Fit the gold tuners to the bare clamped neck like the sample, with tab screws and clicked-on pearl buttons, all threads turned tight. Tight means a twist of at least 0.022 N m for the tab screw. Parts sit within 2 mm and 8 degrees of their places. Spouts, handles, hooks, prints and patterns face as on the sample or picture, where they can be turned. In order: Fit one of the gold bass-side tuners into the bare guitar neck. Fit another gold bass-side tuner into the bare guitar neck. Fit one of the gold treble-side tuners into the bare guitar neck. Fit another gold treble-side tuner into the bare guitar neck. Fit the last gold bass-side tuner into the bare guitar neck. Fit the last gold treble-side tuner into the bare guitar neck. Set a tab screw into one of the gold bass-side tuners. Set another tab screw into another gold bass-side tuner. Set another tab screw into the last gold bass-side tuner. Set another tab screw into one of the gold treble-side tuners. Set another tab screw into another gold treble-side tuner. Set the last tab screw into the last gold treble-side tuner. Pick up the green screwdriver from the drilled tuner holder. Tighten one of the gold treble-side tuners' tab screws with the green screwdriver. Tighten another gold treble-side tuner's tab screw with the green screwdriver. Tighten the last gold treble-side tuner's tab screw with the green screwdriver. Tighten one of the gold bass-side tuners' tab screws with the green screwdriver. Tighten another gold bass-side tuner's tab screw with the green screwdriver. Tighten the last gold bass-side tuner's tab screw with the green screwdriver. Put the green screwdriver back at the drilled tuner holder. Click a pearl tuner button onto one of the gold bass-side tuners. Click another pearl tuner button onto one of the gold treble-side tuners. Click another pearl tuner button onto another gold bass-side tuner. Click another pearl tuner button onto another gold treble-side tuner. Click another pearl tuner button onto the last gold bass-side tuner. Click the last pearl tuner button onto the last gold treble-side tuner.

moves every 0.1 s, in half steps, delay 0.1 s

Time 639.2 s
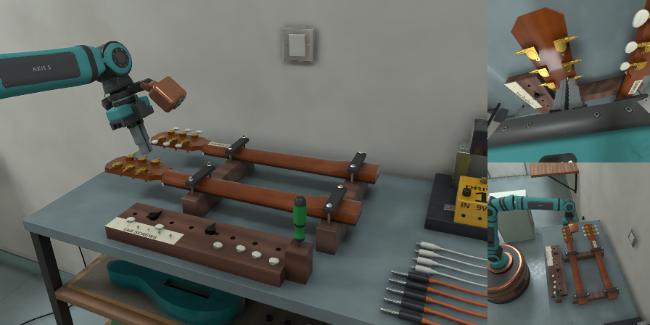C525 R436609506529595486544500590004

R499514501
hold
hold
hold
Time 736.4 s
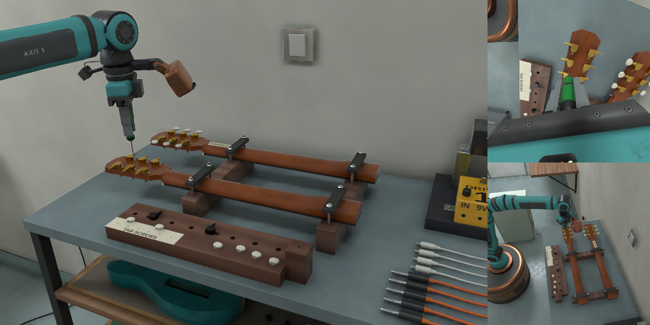C525 R430590496500600500516500599020

R496500498499630501500
R496500498499630501500
R496500498499630501500
R496500498499630501500
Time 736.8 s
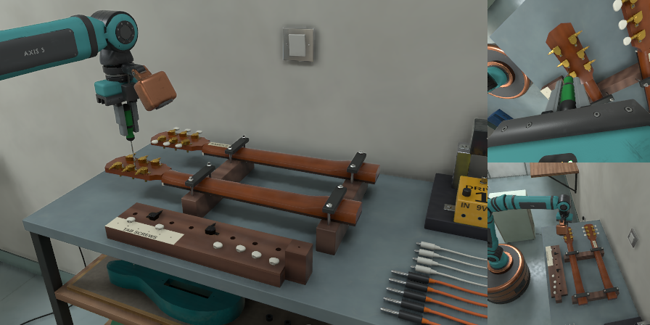C525 R429590496501600500584500554020

R496500498500626503500
R497500500500614503500
R496500498500596503500
R496494498500560503500
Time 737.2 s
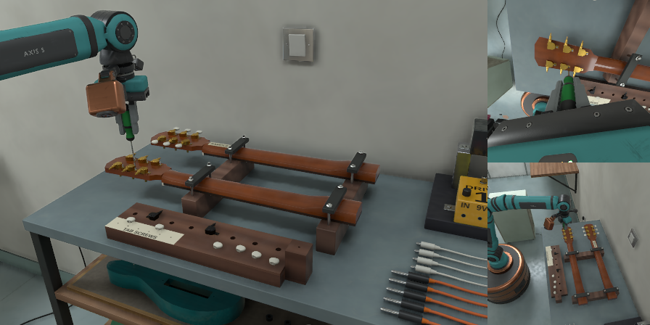C525 R429590496500600500599500483020

R496488498501522501500
R496488498501476501500
R499490499500438500500
R499496499500404500500
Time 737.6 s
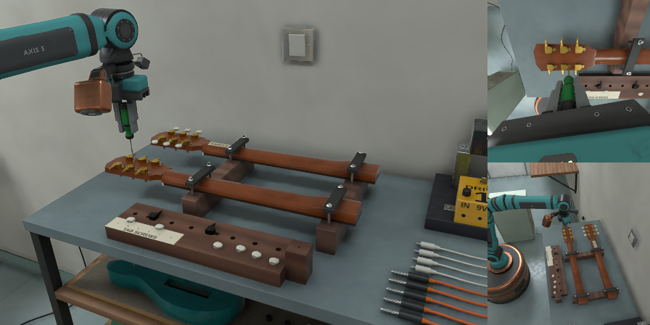C525 R429589496499600500599501489020

R499496499499384499500
R497498500500374500500
R497496500501372499500
R497498500501372499500
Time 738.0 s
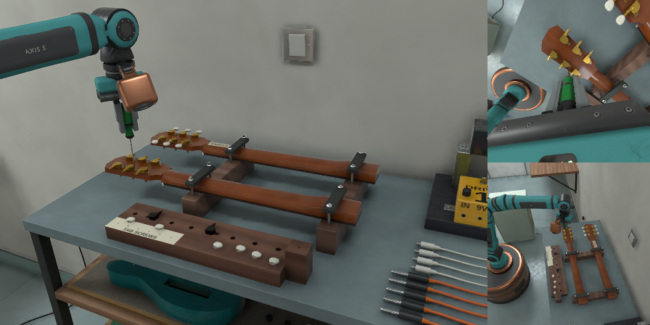C525 R429589496499600499579501562020

R499498499501372499500
R497498500501370499500
R497498500501370499500
R497496500501370499500
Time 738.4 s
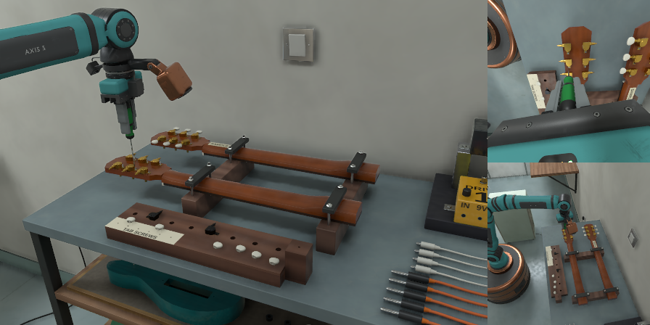C525 R429589497500600499507501600020

R499496499500372500500
R499496499500372500500
R497498500500372500500
R496498498501370501500
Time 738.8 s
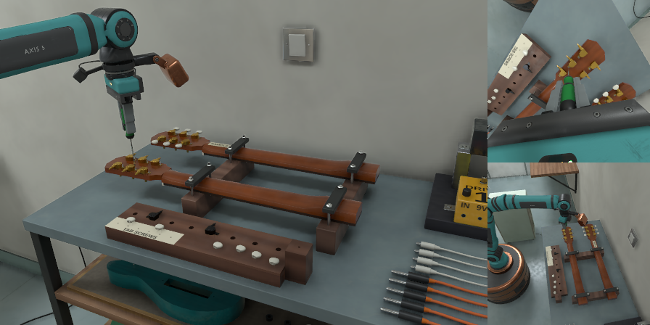C525 R429589497501600499432501573020

R496498498501370501500
R499496499501370501500
R497496500500372500500
R497496500500372500500
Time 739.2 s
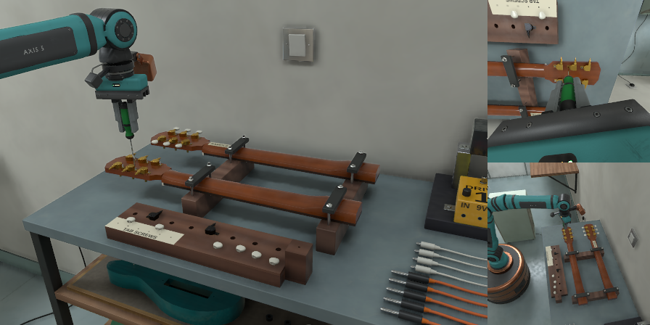C525 R429589497501600500400501498020

R496498498500372500500
R496498498500370500500
R496496498500370500500
R497496500500370500500
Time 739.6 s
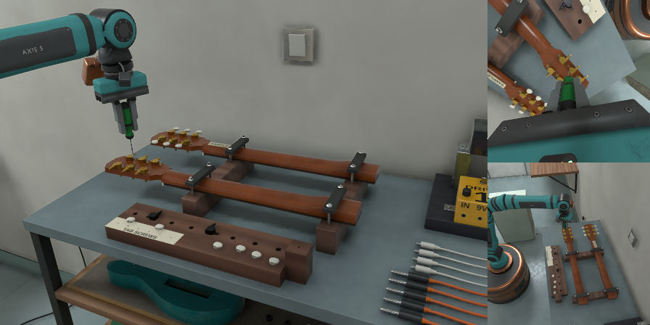C525 R429589497501600501434501425020

R499496499499372501500
R497498497499372501500
R497498497499374501500
R496498498500386500500
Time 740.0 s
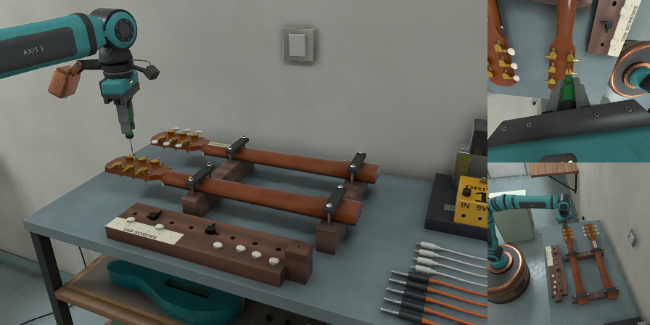C525 R429589497499600501511501401020

R497496500500404500500
R497496500499440499500
R499496499499472499500
hold
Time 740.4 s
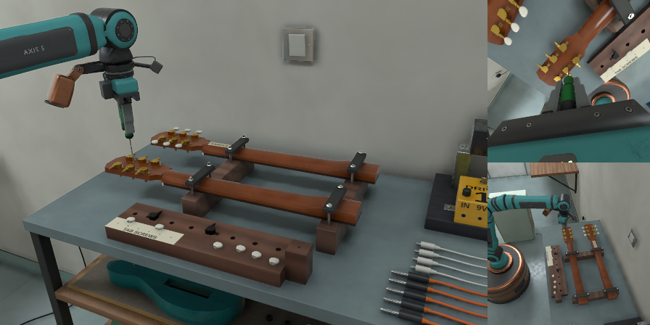C525 R429589497500600500553500415020

hold
hold
R500500497
R502502496
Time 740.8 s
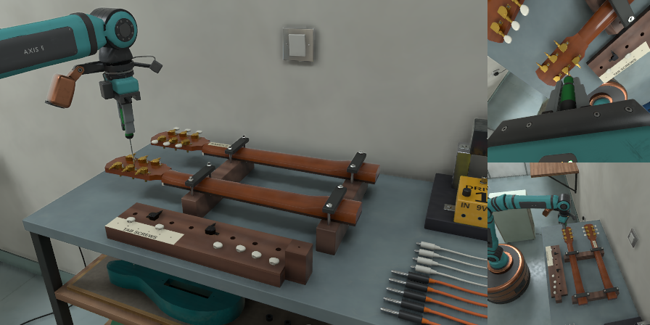C525 R429589497500600500553500415020

R500504497
R499506499
hold
hold
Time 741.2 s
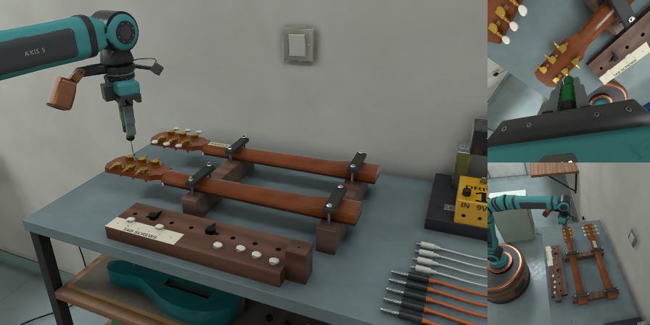C525 R429590496500600500553500415020

R497500500500532500500
R496500498500566500500
R496500498500598500500
R497500500501616501500
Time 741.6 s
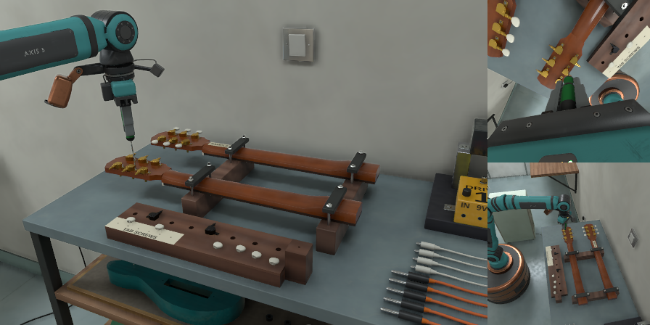C525 R429590496500600500522500402020

R497500500501626501500
R497500500501630501500
R499500499501630499500
R499500499501630499500
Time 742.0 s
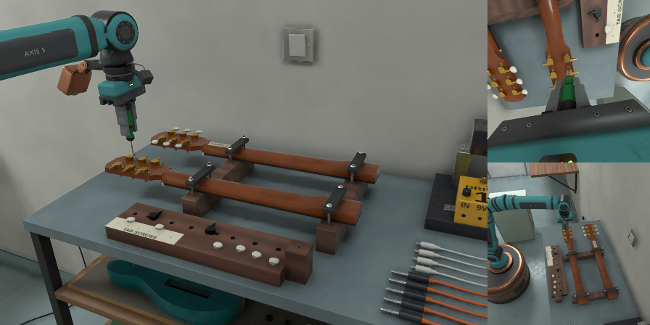C525 R429590497500600500444500417020

R499500499501630499500
R499500499501632499500
R499500499500632500500
R499500499500630500500
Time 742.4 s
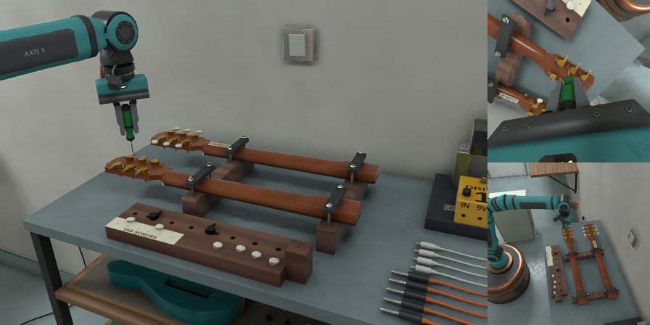C525 R429590497500600500401500486020

R497500497500630500500
R497500497499630499500
R497500497499630499500
R496500498499630499500
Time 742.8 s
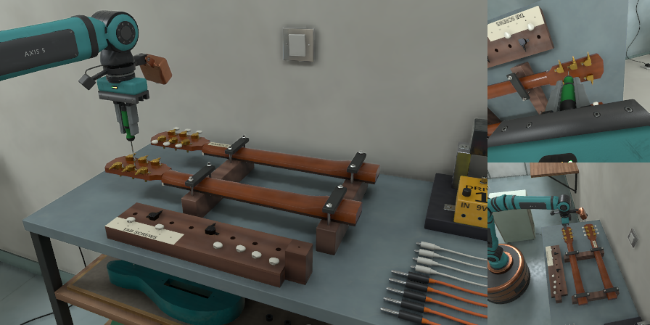C525 R430591496500600500423500564020

R496500498499630499500
R496500498499630499500
R497500497499630501500
R497500497499630501500
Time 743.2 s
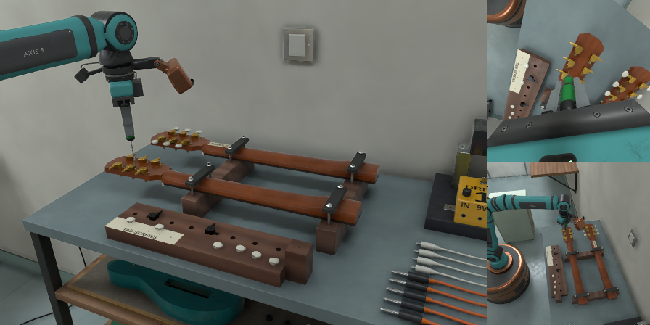C525 R430591496501600500496500600020

R497500497499630501500
R496500498499630501500
R496500498499630501500
R496500498499630501500
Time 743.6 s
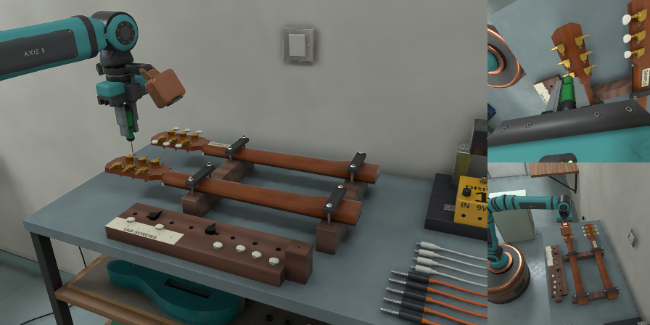C525 R430591496500600500571500571020

R496500498499630501500
R496500498500628503500
R496500498500616503500
R497500500500596503500
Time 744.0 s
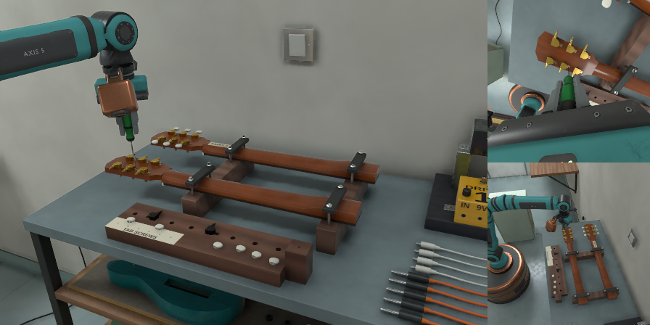C525 R429591496500600500600500498020

R497494500499560501500
R497488500499522501500
R496488498501476501500
R497490497501438501500
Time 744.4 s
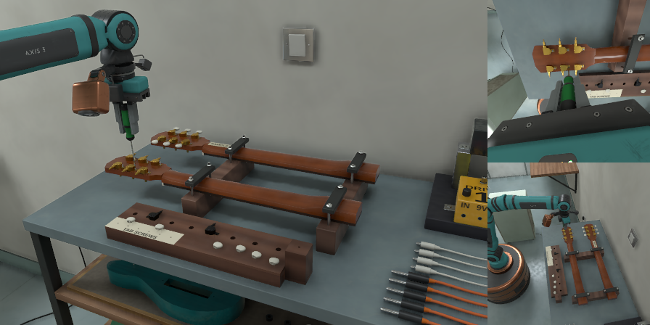C525 R429590496499600500597501477020

R499496499500404500500
R499496499500384497500
R497498500501374499500
R496496498501372499500
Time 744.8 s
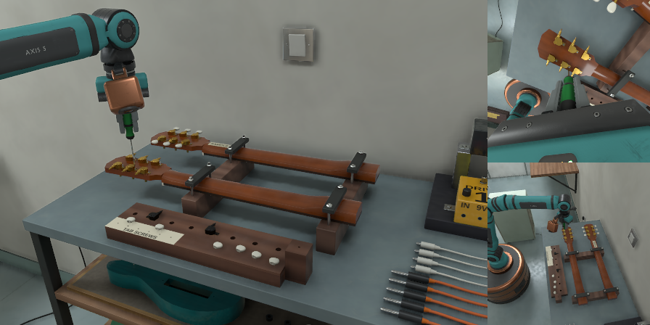C525 R429589496499600500590501544020

R497498500501372499500
R497498500501372499500
R497498500500370500500
R499496499500370500500
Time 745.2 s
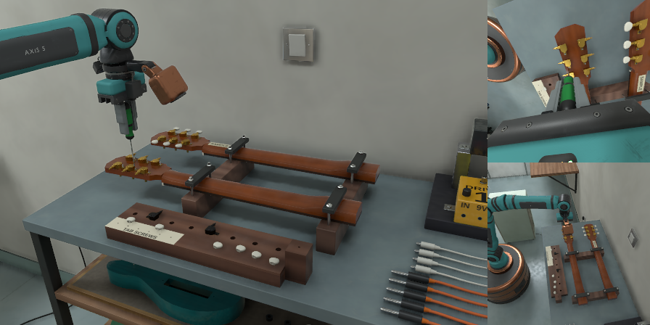C525 R429589496500600499528501596020

R499496499501370499500
R499498499501372499500
R497498500501372499500
R497498500500372500500
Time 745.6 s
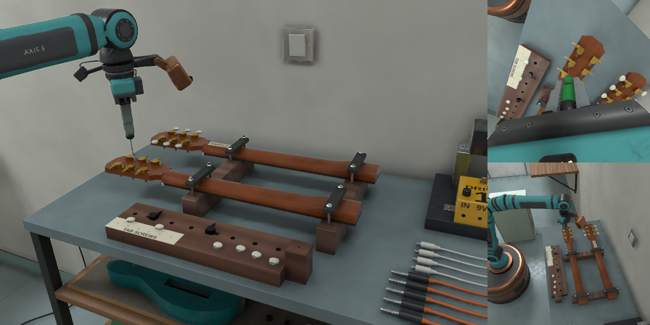C525 R429590497501600499448501585020

R497496500500370500500
R496496498501370501500
R496496498501370501500
R496496498500372500500
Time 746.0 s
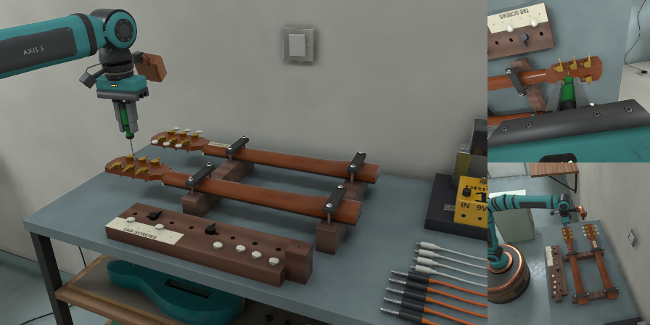C525 R429589497501600500402501518020

R497496500500372500500
R497498500500372500500
R499498499499370501500
R497498497499370501500
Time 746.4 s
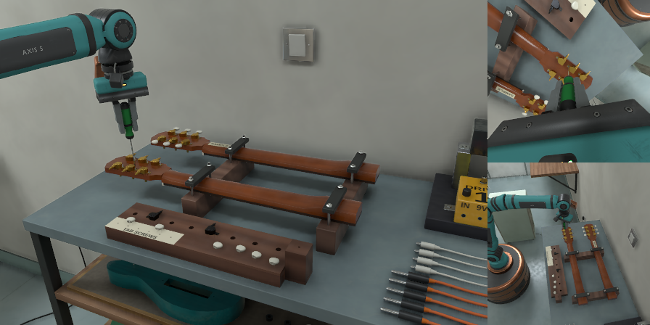C525 R429590497501600501420501440020

R496496498500372500500
R496496498500372500500
R496496498500372500500
R499498499499372501500
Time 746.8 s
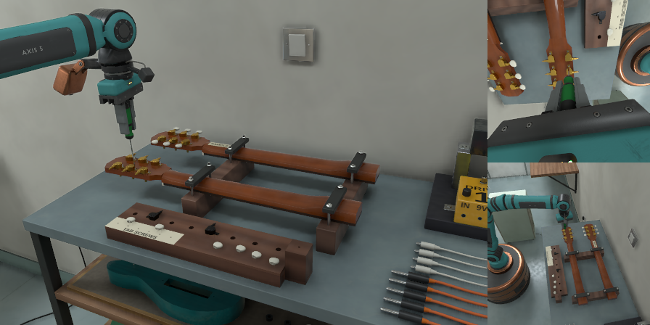C525 R429589497500600501490501400020

R499498499500386500500
R499498499499404499500
R496496498499440499500
hold
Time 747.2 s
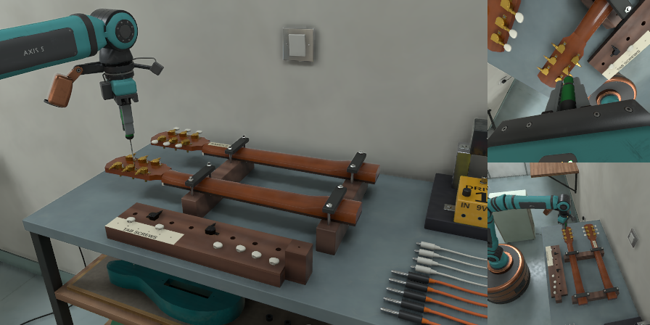C525 R429589497500600500551501414020

hold
R499498499
hold
hold
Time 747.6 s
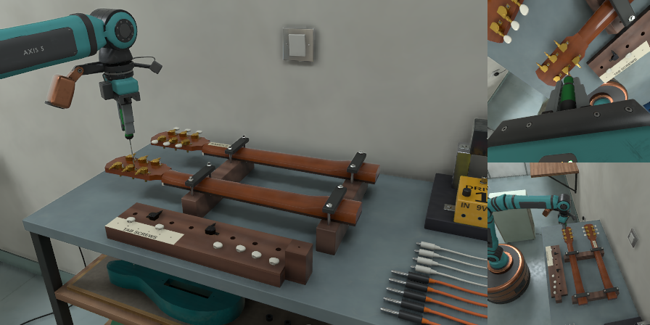C525 R429590497500600500553500415020

hold
R500498497
R502500496
R502504496
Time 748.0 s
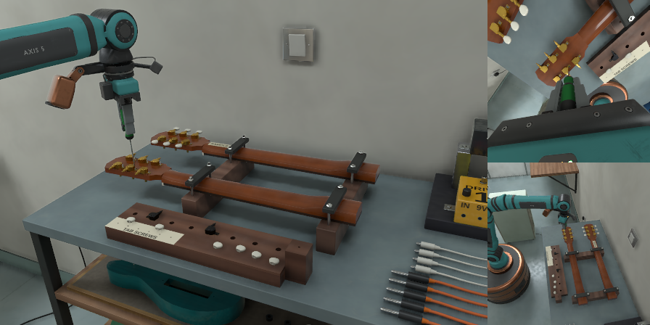C525 R429590496500600500553500415020

R499506499
R497504500
hold
hold
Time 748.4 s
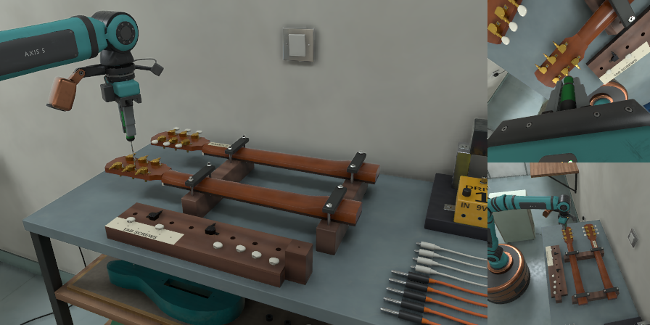C525 R429591496500600500553500415020

hold
R497500500500530500500
R496500498500564500500
R497500500500598500500
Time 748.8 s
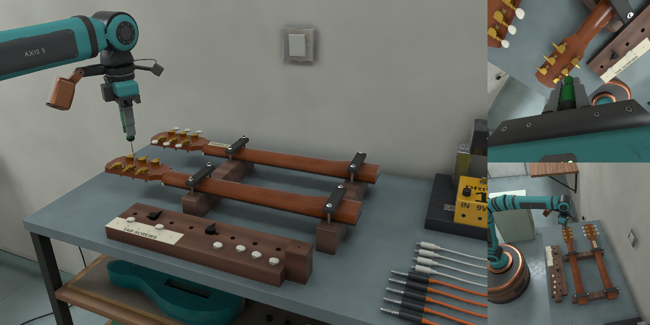C525 R429591496500600500537500407020

R497500500503616500500
R497500500503626500500
R499500499503630500500
R499500499501630501500
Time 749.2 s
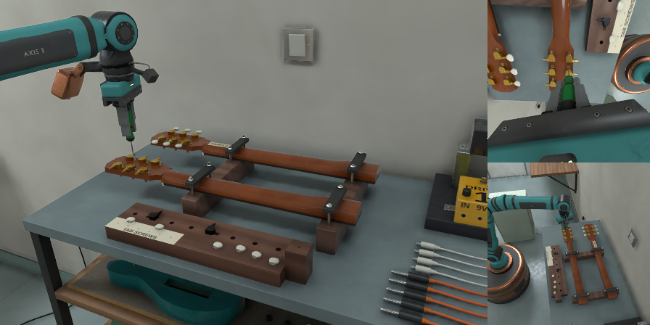C525 R429591497500600500462500407020

R499500499500630500500
R497500500500630500500
R497500500501632499500
R499500499501632499500
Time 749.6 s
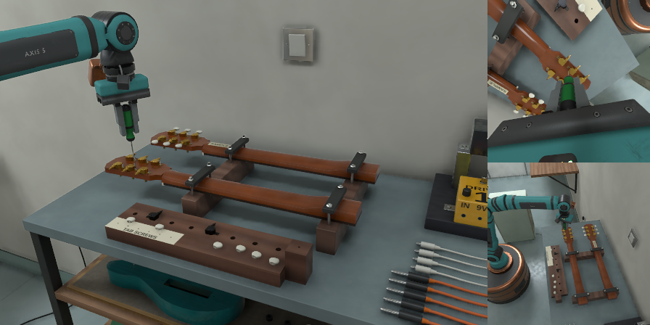C525 R429591497500600500406500466020

R499500499501630499500
R499500499500630500500
R497500497499630499500
R497500497499630499500
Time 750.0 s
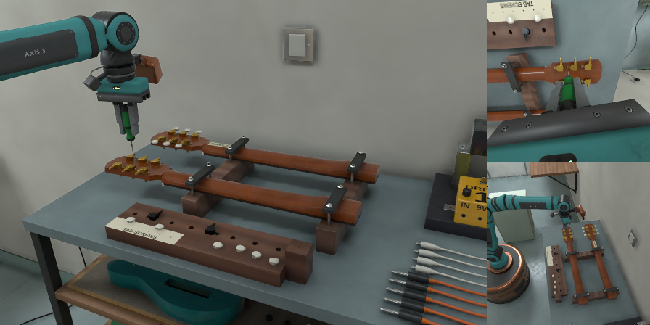C525 R430591497500600500412500547020

R497500497499630499500
R497500497500630500500
R497500497500630500500
R496500498497630500500
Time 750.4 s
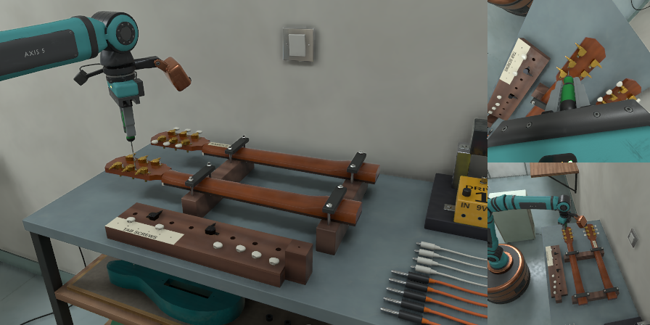C525 R430591496500600501475499597020

R496500498497630500500
R496500498499630501500
R497500497499630501500
R496500498499630501500
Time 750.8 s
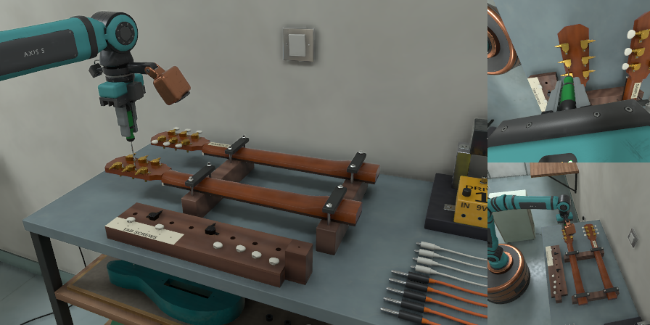C525 R430591496500600500555499583020

R496500498499628501500
R496500498499628501500
R496500498500626503500
R497500500500614503500
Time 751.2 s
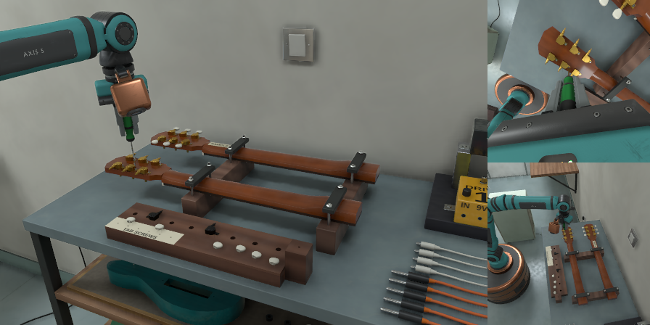C525 R429591496500600500599500516020

R497500500500596503500
R496494498500560503500
R496488498501522501500
R496488498500474500500
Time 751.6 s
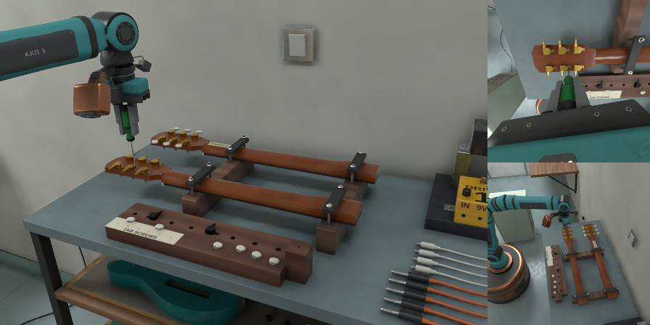C525 R429590496500600500596500472020

R499490499500436500500
R499496499500404500500
R499496499500386500500
R497498500501376499500
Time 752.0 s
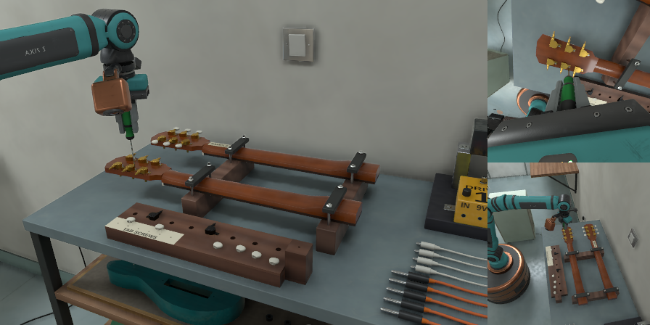C525 R429590496499600500597501525020

R497496500501372499500
R497498500501370499500
R499496499501370499500
R497498500501372499500
